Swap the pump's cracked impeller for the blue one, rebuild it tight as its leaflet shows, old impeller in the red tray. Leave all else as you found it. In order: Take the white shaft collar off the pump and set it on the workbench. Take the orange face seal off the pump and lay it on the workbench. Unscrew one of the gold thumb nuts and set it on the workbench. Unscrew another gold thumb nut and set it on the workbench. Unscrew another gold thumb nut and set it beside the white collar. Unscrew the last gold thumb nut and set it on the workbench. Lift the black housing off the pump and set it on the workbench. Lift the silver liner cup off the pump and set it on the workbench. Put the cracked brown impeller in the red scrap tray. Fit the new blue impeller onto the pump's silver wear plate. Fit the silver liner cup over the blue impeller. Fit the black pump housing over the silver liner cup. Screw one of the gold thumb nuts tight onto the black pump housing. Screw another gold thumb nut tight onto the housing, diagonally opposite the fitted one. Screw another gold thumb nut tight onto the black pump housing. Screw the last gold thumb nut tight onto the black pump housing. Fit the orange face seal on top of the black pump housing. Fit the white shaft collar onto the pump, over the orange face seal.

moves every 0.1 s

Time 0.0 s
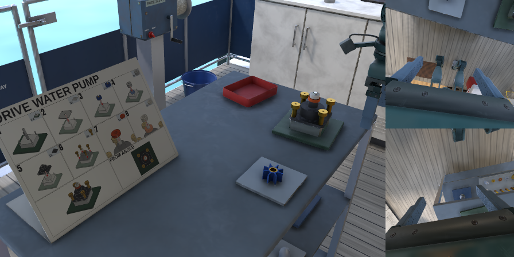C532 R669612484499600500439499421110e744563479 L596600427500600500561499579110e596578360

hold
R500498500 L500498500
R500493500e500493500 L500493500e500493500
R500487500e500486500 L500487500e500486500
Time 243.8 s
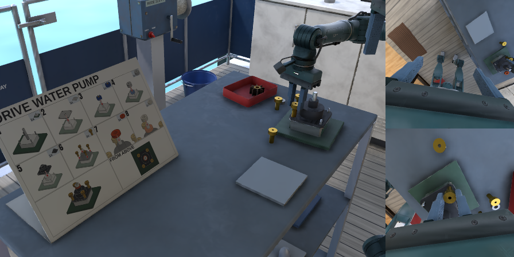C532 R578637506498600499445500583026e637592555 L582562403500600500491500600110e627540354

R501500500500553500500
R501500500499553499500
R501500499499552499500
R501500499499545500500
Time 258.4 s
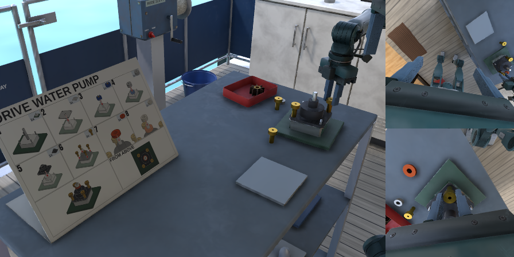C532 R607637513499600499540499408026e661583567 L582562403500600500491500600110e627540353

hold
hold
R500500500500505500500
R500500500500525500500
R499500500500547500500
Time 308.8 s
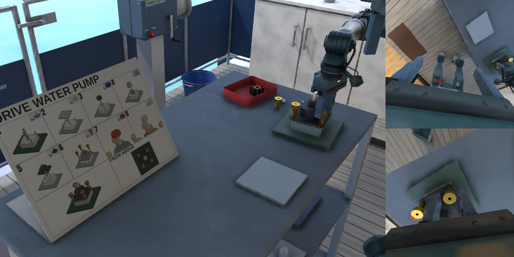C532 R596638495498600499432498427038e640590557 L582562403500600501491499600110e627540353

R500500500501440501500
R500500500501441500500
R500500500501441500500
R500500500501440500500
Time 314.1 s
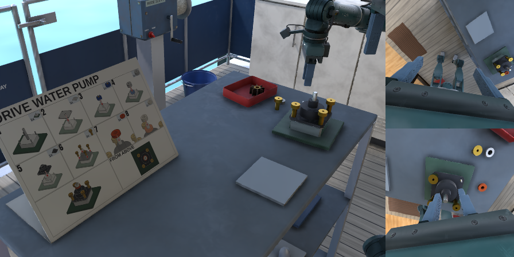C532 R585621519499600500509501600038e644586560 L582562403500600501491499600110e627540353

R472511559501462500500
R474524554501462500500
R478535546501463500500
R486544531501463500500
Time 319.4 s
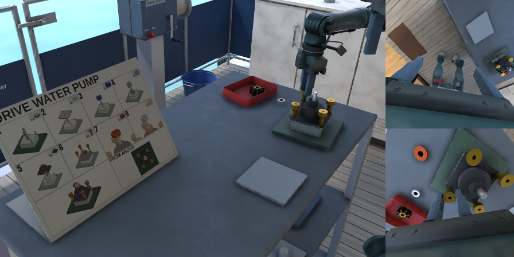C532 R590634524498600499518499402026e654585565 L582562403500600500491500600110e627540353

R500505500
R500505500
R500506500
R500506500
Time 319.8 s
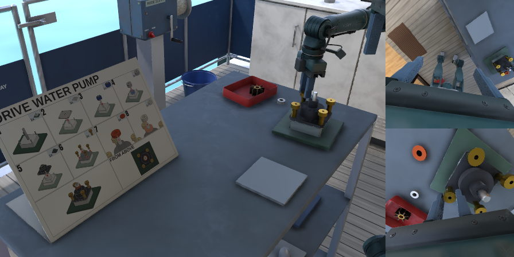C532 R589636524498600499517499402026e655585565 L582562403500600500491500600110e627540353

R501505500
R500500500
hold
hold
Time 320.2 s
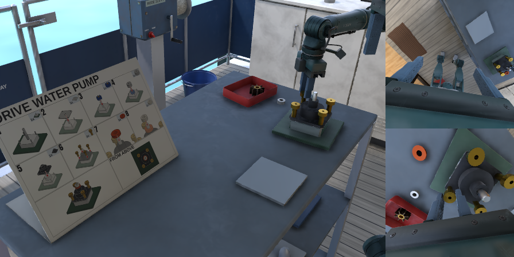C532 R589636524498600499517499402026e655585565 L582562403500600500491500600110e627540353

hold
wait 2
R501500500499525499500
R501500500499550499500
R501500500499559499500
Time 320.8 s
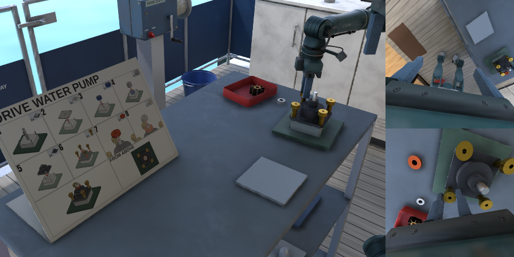C532 R589636524498600499481499402026e654585565 L582562403500600501491499600110e627540353

R501500500499559500500
R501500500499560500500
R501500500499560500500
R501500500499560500500
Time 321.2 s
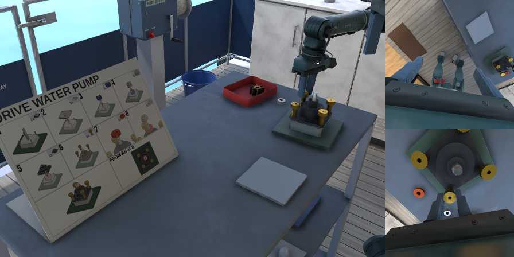C532 R589636524498600500412498453026e654586565 L582562403500600500491500600110e627540353

R501500501498560500500
R501500501498560500500
R501500501499560500500
R502500501500560500500
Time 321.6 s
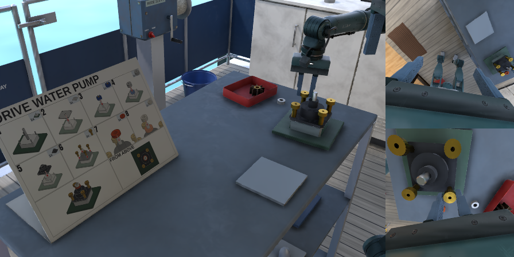C532 R589636524498600499408499540026e654586565 L582562403500600501491499600110e627540353

R502500501500560499500e501497501
R502501501499560499500
R502501501499559499500
R502501500499559499500
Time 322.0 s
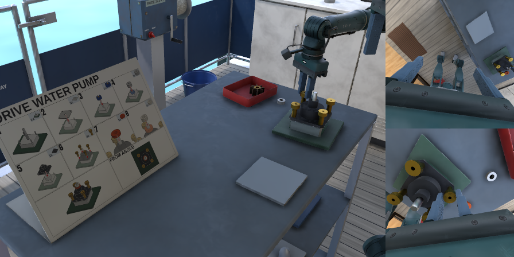C532 R589636524498600499473500596026e654586565 L582562403500600501491499600110e627540353

R502501500499560499500
R502501500499560499500
R502501500499560499500
R502501500499559499500
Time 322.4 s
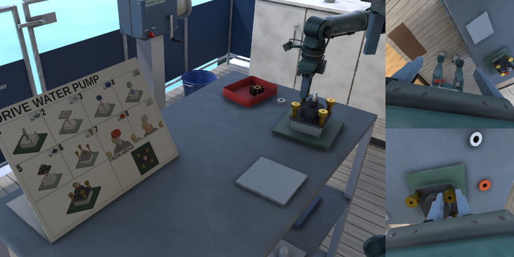C532 R589637524498600500559502581026e654587565 L582562403500600501491499600110e627540353

R502501500498560499500
R502501499498560499500
R502501499499560500500
R502501499499560500500e502498501
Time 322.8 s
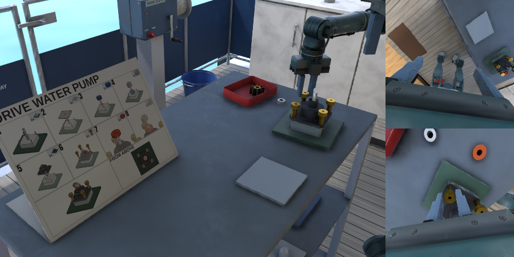C532 R589637524498600499600502504026e654587564 L582562403500600500491500600110e627540353

R502501499499555500500
R501501499499534500500
R501501499499513500500
hold
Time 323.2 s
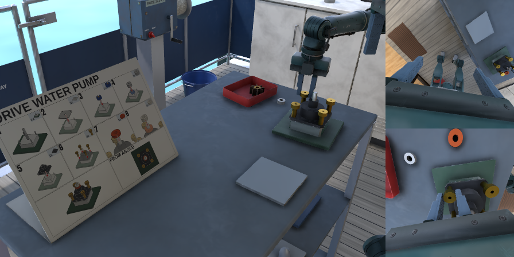C532 R589637524498600499588501453026e654587565 L582562403500600500491500600110e627540353

hold
R500500500500500500500
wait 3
R501500500500474500512
R501501499500449500500
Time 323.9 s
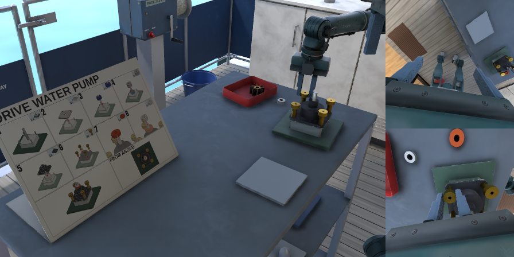C532 R589637524498600499594501465029e654587565 L582562403500600500491500600110e627540353

R501501499500440500500
R500500500500440500500
R500500501501440500500
R500500500501441501500
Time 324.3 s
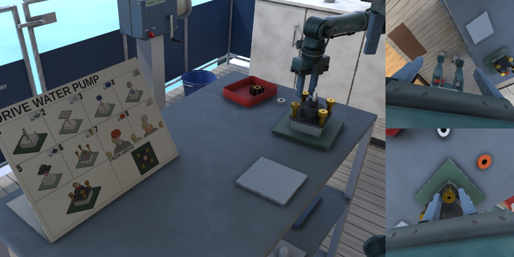C532 R590637524499600499586502552038e654587564 L582562403500600500491500600110e627540353

R500500500500440501500
R500500500500440500500
R500500500501441500500
R500500500501441501500
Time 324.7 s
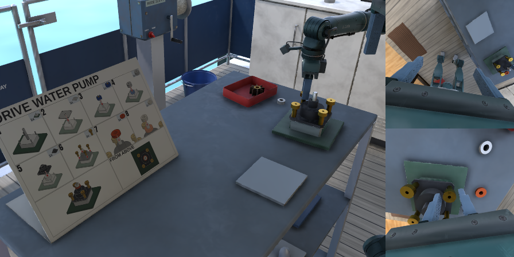C532 R590637524499600499514501599038e654587564 L582562403500600500491500600110e627540353

R500500500500440501500
R500500500500440500500
R500500500501440500500e499496500
R500500500501440501500
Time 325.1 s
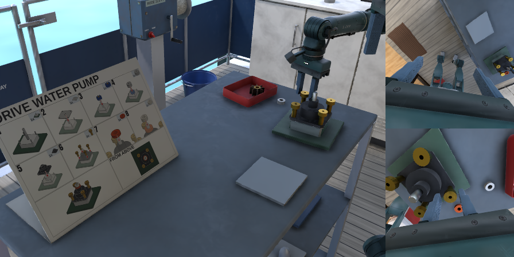C532 R590637524498600499431500572038e654586565 L582561403500600500491500600110e627540353

R500499500500441501500
R500500500500440500500
R499500500501440500500
R500500500501441500500
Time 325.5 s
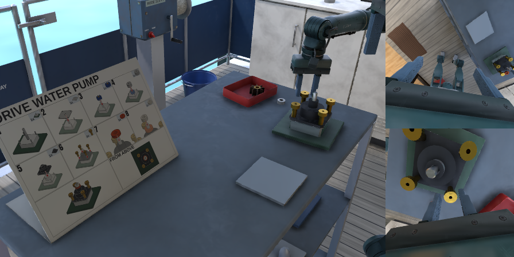C532 R590637524498600499400498491038e655586565 L582562403500600500491500600110e627540353

R500500500500440500500
R500500500500440500500
R500500500501440500500
R500500500501440501500
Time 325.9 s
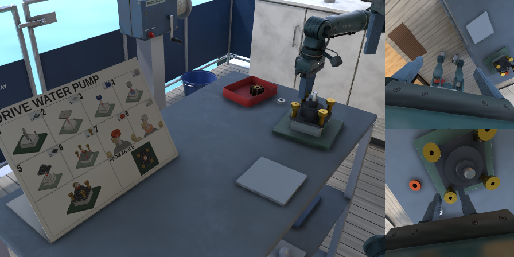C532 R590637524498600499445498417038e654586565 L582562403500600500491500600110e627540353

R500500500500440501500
R500499500500445500478
R500500500501465500500
hold
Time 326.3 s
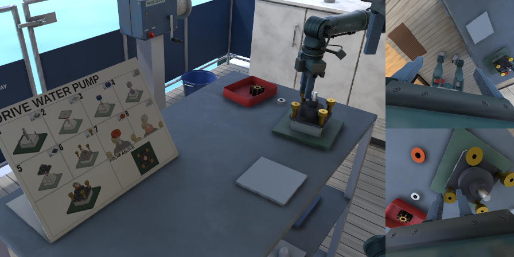C532 R590637524498600499516499401027e655586565 L582562403500600500491500600110e627540353

R500500500500498500500
R500500500500504500500
R500500500500525500500
R500500500499548499500
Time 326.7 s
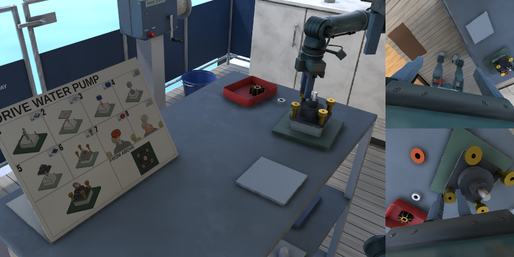C532 R590637524498600499502499400026e655586565 L582562403500600500491500600110e627540353

R500500500499558499500
R500500500499559500500e499496500
R500500500499560500500
R500500501499560500500
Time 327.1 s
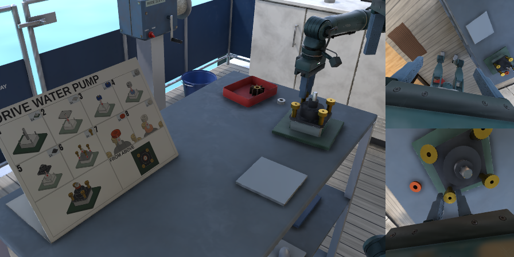C532 R590637524498600499424498435026e654586565 L582562403500600501491499600110e627540353

R500500501499560500500
R500501501499560500500
R501501501499560500500
R501501501499560500500
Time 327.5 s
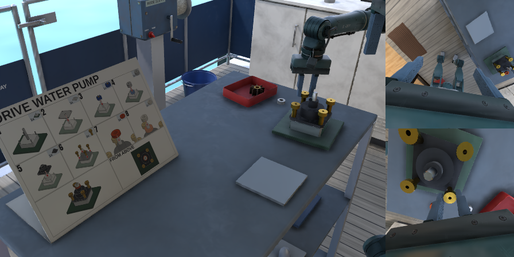C532 R589637524498600499402498518026e654586565 L582562403500600501491499600110e627540353

R502501501500560500500
R502501501500560499500
R502501501499560499500
R502501501499559499500
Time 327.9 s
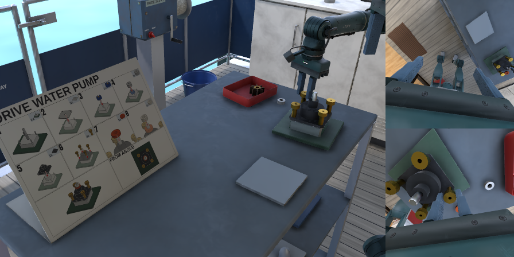C532 R589637524497600499453500588026e654587564 L582562403500600501491499600110e627540353

R503501501499560499500
R503501500499560499500
R503501500499559499500
R503501500498560499500e501496501
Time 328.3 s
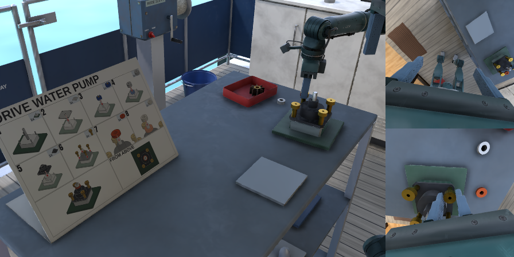C532 R589637524497600500539501592026e654587564 L582562403500600500491500600110e627540353

R503501499498560499500
R503501499498560499500
R502501499498559499500
R502501499498559499500
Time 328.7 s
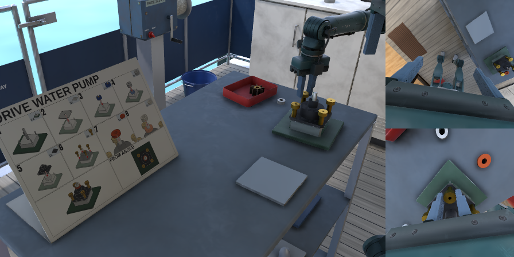C532 R589637525498600499596502527026e654587565 L582562403500600500491500600110e627540353

R502501499499560500500
R502501499499556500500
R501501498499535500500
hold
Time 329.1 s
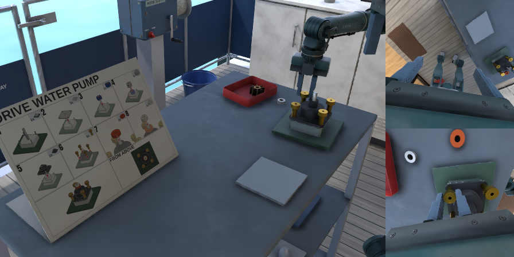C532 R589637525498600499589502454026e654587565 L582562403500600500491500600110e627540353

hold
hold
R501500499499475500512
R501500499500450500500
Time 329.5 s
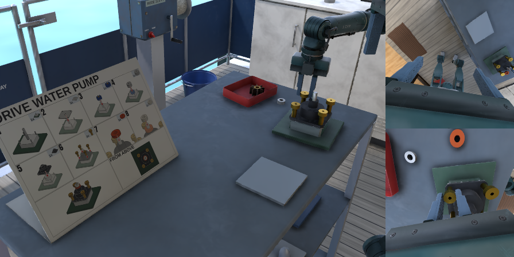C532 R589637525498600499594502465027e655587565 L582562403500600500491500600110e627540353

R501500499500440500500
R500500499500440500500
R500500500501440500500
R500500500501440500500
